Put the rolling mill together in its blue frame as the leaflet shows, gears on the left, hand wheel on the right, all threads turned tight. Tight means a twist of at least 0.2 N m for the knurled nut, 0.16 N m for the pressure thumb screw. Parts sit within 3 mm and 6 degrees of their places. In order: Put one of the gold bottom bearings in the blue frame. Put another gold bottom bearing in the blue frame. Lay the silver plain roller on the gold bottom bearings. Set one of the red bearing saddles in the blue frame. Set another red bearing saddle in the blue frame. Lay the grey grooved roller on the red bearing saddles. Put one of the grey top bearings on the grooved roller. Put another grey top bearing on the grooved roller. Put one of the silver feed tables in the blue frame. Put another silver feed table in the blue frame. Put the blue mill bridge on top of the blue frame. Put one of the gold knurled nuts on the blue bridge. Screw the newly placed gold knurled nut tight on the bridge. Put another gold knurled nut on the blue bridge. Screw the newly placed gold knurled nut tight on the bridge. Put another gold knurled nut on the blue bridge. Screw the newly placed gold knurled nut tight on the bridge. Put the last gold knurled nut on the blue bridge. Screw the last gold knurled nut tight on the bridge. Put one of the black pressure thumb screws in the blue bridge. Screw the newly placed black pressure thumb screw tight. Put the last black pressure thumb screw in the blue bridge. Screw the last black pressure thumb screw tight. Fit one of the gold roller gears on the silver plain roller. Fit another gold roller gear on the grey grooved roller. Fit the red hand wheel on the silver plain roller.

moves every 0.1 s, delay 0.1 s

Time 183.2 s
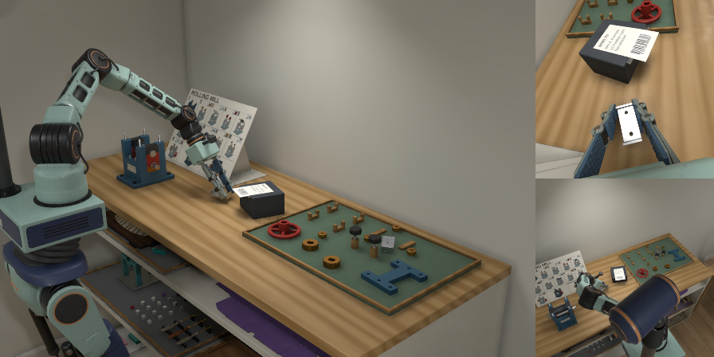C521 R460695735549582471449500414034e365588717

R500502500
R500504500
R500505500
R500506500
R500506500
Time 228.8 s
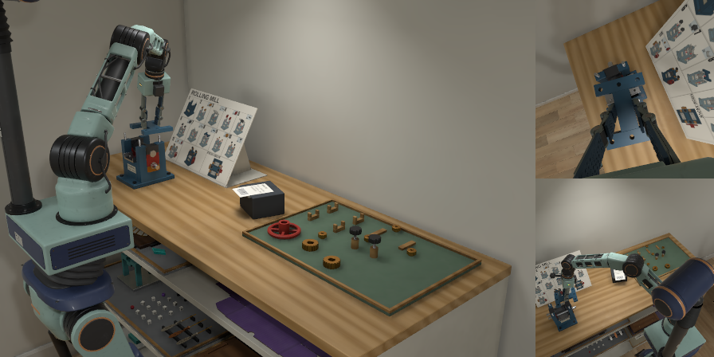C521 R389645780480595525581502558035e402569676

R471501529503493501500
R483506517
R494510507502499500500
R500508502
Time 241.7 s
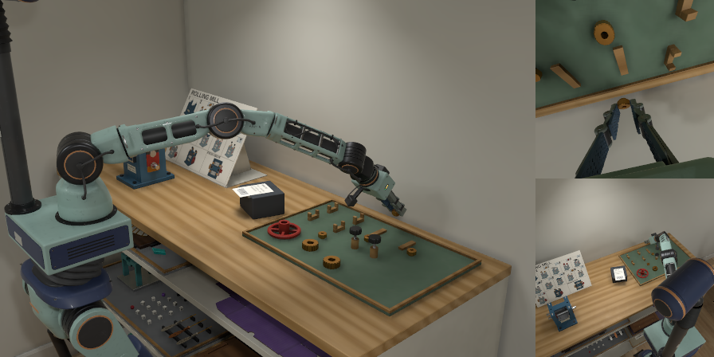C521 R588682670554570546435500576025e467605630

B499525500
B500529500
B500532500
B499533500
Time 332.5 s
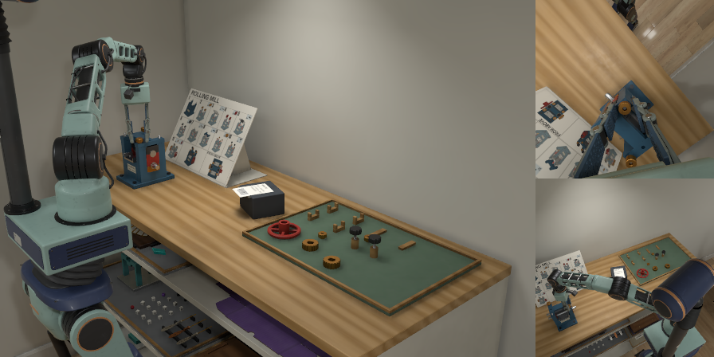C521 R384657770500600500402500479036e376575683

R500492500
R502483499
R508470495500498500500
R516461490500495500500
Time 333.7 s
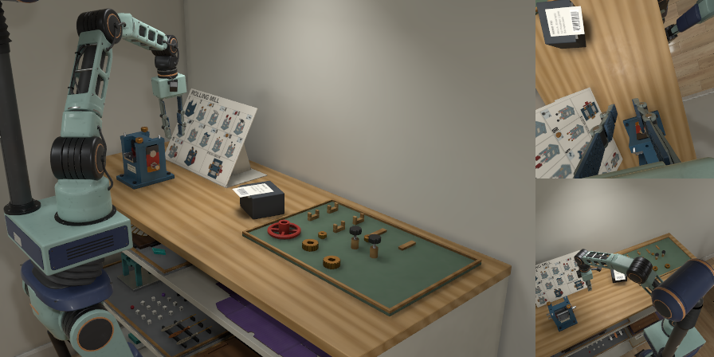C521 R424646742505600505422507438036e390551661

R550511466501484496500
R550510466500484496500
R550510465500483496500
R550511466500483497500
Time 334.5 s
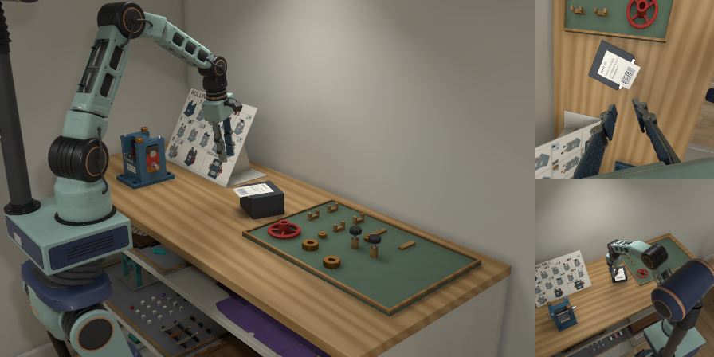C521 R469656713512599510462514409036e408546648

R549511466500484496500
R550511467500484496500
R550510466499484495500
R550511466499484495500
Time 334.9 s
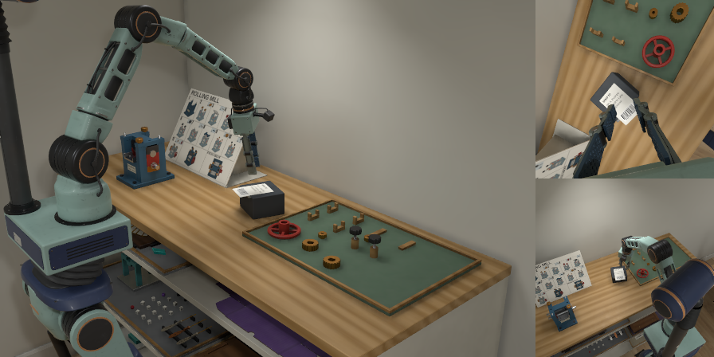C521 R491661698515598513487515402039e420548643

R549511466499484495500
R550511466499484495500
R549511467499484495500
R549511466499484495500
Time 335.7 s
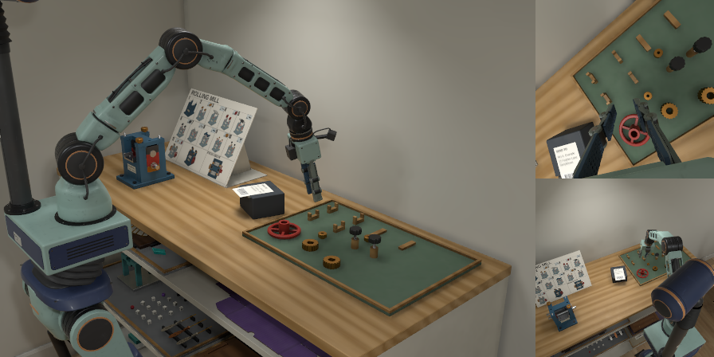C521 R535670668521596518537509407039e447563628

R549511467499485494500
R547511468499486494500
R541509472498487495500
R533507478498489496500
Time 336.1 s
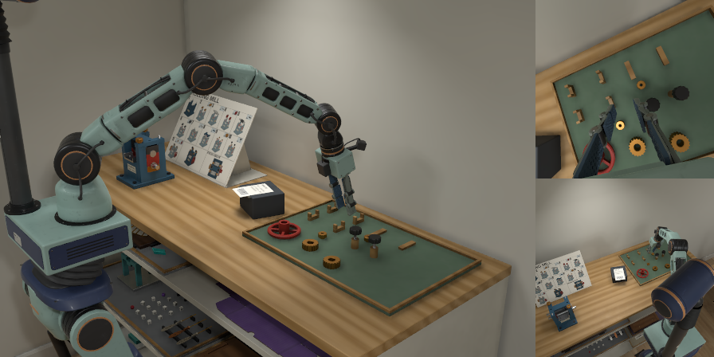C521 R555675654524595521557504418039e460576618

R523505485499493496500
R516504490500496497500
R510502494500497498500
R506501497
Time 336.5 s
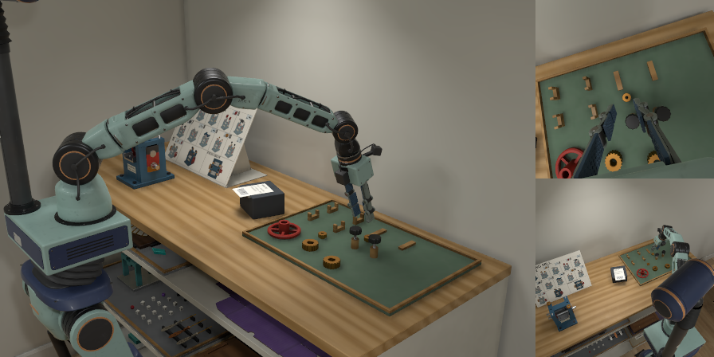C521 R563677649525594522564501423039e464584615

R503500498
hold
hold
hold
hold
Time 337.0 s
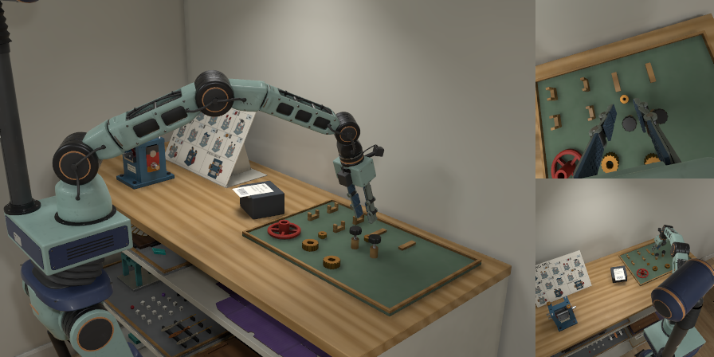C521 R564677648526594522564500423039e464584615

R501507502
R503514504
R505522506
R507527507500499499500
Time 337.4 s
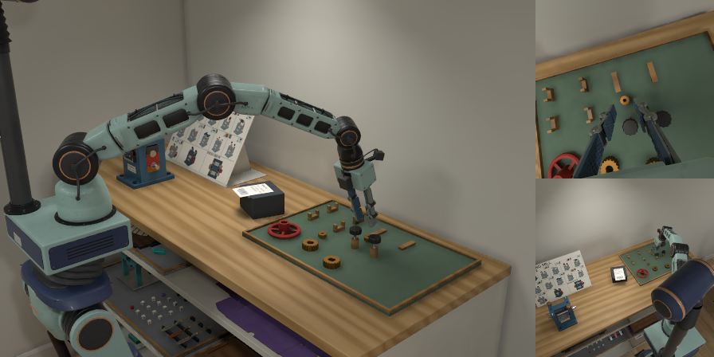C521 R565682650526594522564500423039e466589616

R507528507
R506525507
R505518505
R504513503
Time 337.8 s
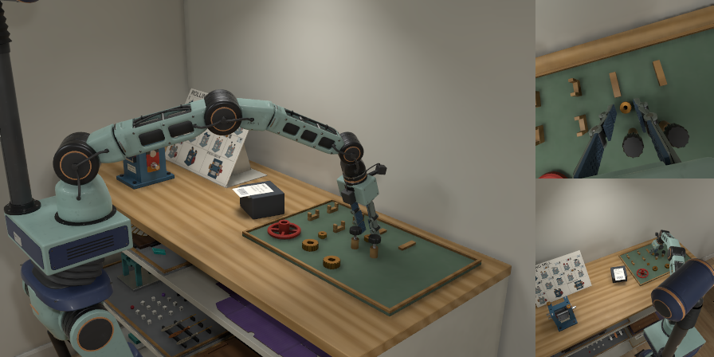C521 R568693652526594522565500424039e469599618

R502506501
hold
hold
R500500500500500500476
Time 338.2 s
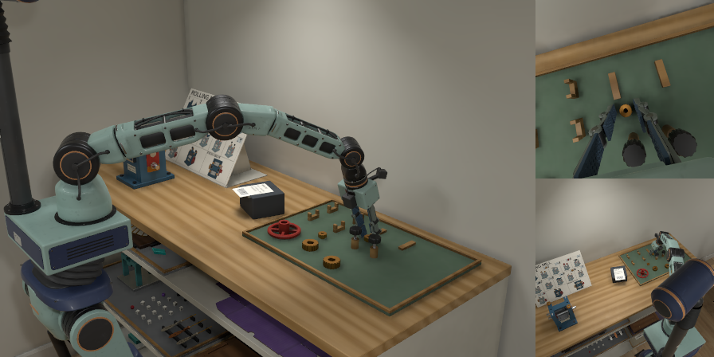C521 R568694653526594522564500424039e469600618

hold
hold
hold
hold
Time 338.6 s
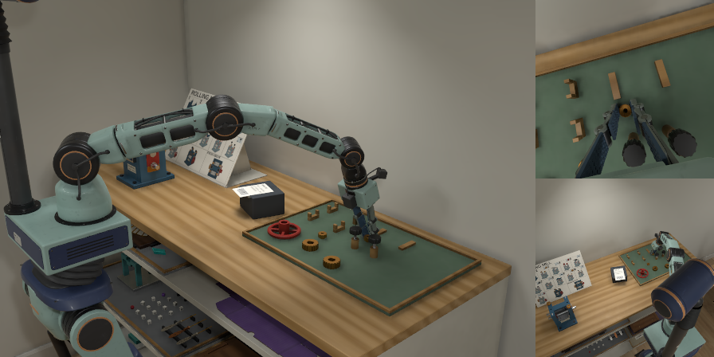C521 R568695653526594522564500424025e469600618

hold
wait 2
R500493499
R500486499
R501477500
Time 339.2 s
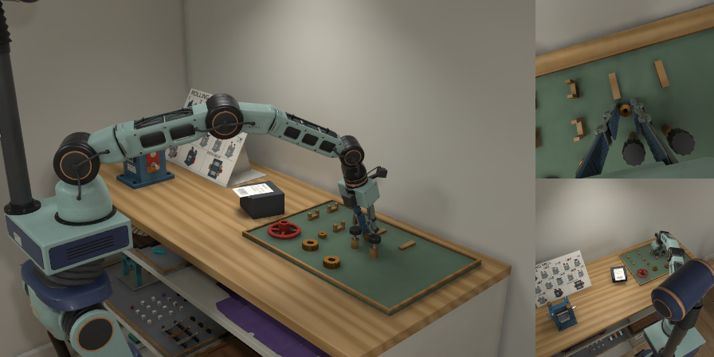C521 R568692653526594522564500424025e469598618

R501473500
R500477500
R500486500
R500494500
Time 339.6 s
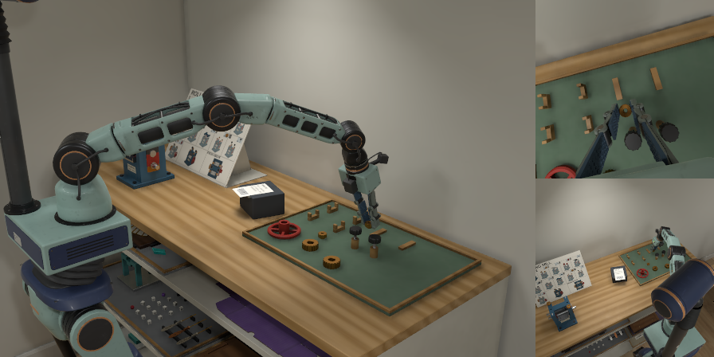C521 R568683652526594522564500424025e468594618

hold
hold
hold
B500503500
B500510500
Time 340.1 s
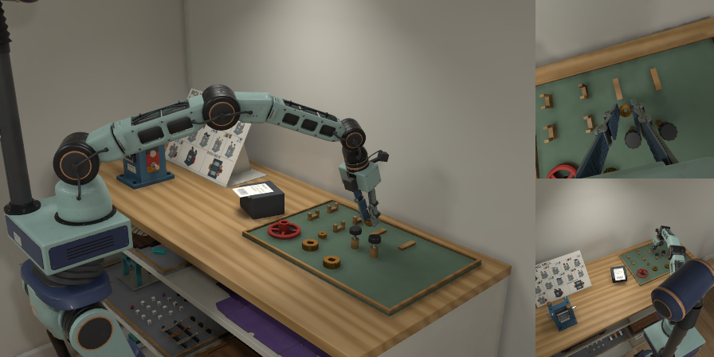C521 R568682653526594522565500424025e467594618

B500517500
B500522500
B499527500
B499530500
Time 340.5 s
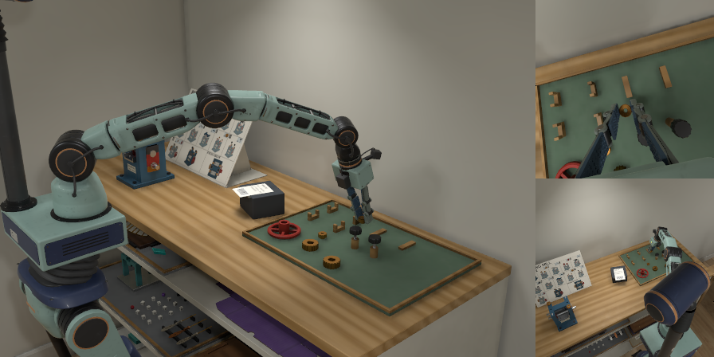C521 R563682659526594522565500424025e463594623

B500533500
B500534500
B500533500
B499530500
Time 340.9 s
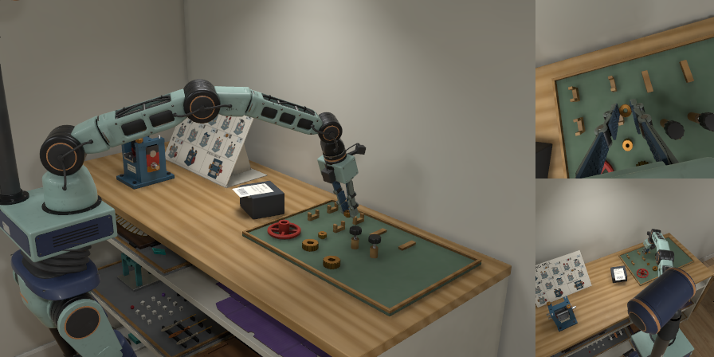C521 R554682670526594522565500424025e454594634

B499527500
B500523500
B500517500
B500510500
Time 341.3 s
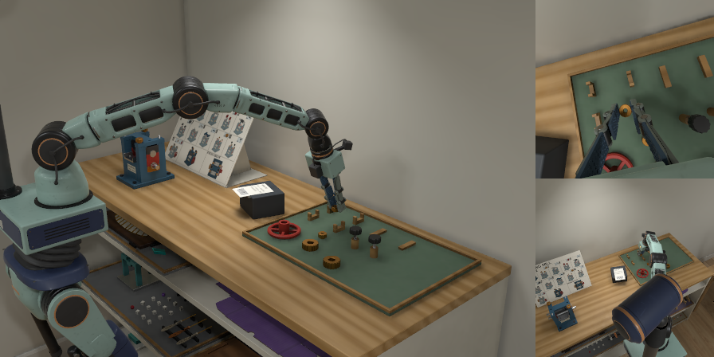C521 R546682679526594522564500424025e446594643

B500504500
hold
hold
R493498504500499500500
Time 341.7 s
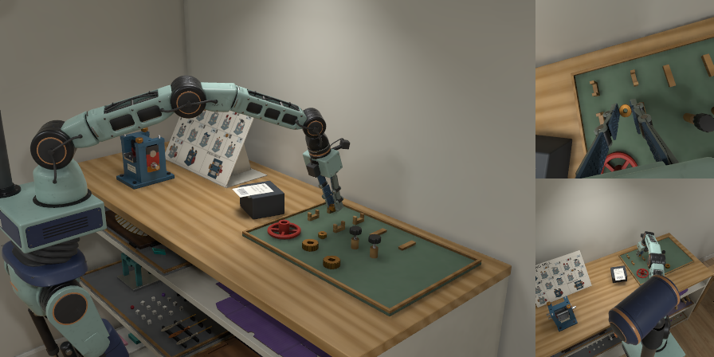C521 R546682680526594522565500424025e445594645

R484495511499497500500
R472491520499494500500
R460488528499492501500
R453486533499491502500
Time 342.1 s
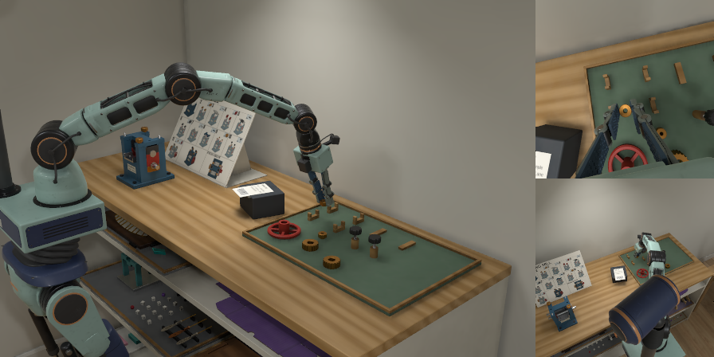C521 R534679688525594523570499429025e439581647

R450485535498490502500
R449486536499489502500
R448486537499489502500
R449485536499489502500
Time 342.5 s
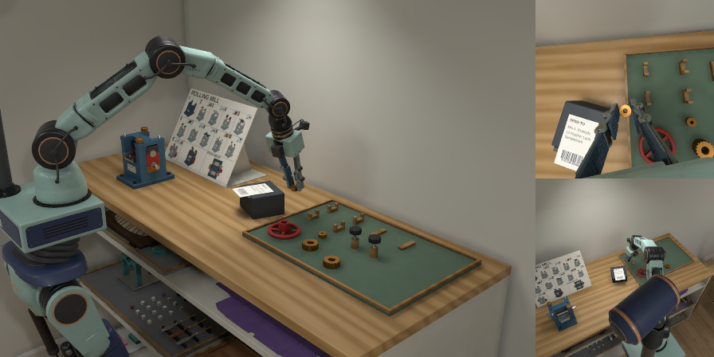C521 R514673702520595525580499439025e431569650

R450485536499489501500
R449486536499489501500
R449486536500490502500
R450486536500490502500
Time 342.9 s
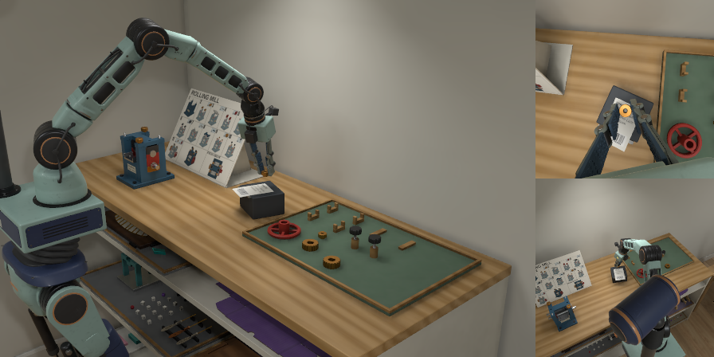C521 R489666720515595527589499455025e418556656

R449485536500489501500
R449485536500489501500
R449485536500490501500
R450486536500490501500
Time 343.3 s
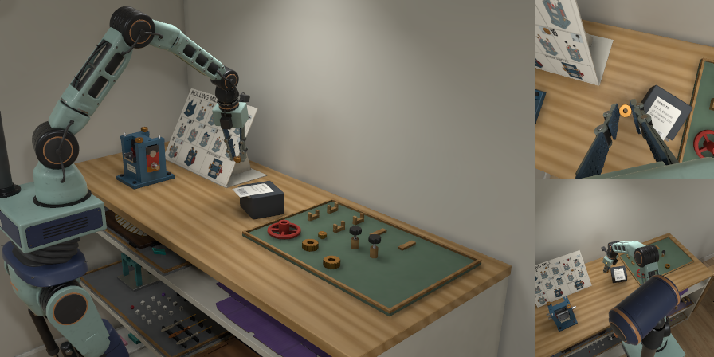C521 R466660736510595528595500470025e408550660

R450486536501489501500
R449486535501489501500
R449486535501489501500
R449485537501489500500
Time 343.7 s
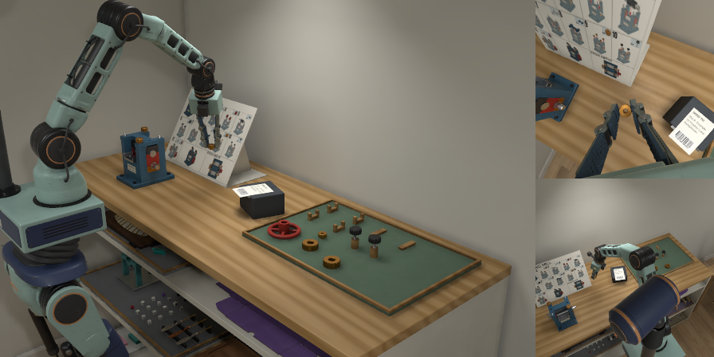C521 R446654749505595530599500484025e402547663

R450486537501490500500
R450486536501490501500
R450485536502490501500
R450485536502490500500
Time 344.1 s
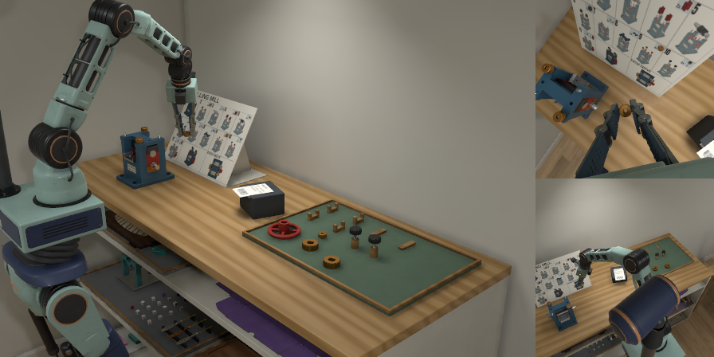C521 R421647767499595532600501501025e394546670

R451487534502490500500
R457492530502491500500
R466499524502493500500
R479507515501495500500
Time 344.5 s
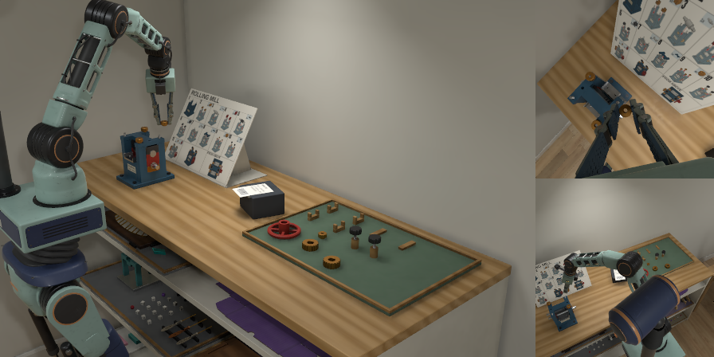C521 R402644780495594533599500514025e390548676

R491513507
R498512502
R500507500
R500503499
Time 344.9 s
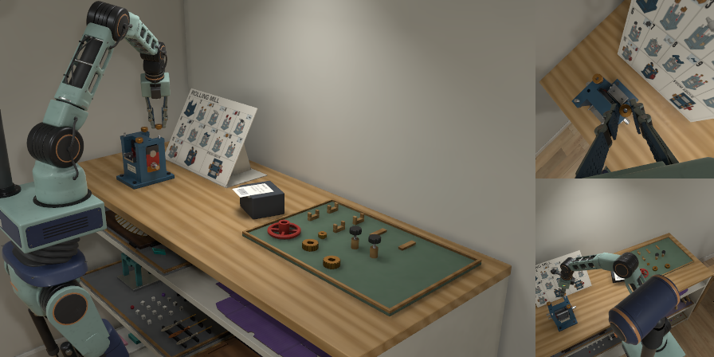C521 R400648782494594534599500517025e390550679

hold
hold
R500499500
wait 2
R500503501
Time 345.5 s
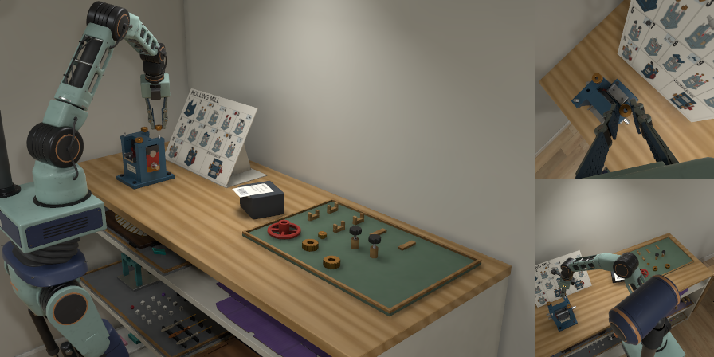C521 R400649782494594534599500516025e390550679

R500507501
R500510501
R500510500
R500508500
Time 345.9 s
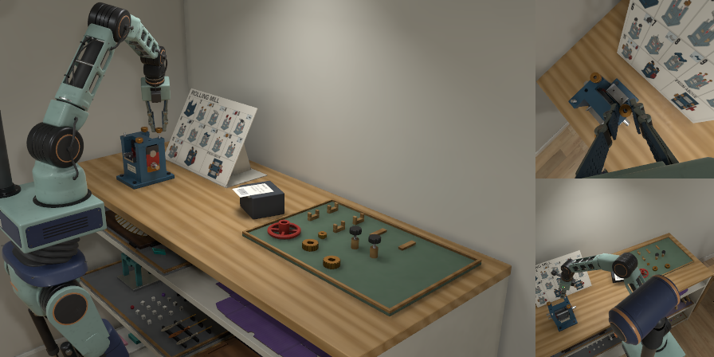C521 R400652783494594534599500516025e391551680

R500506500
R500506499
R500505499
R500503500
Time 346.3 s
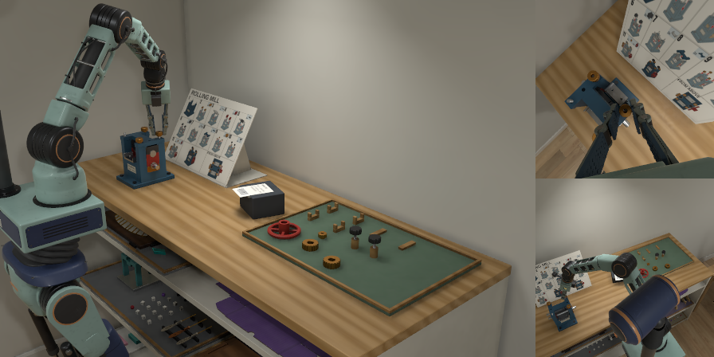C521 R400655782494594534599500516025e391552681

hold
hold
R500501500500500500510
hold
hold
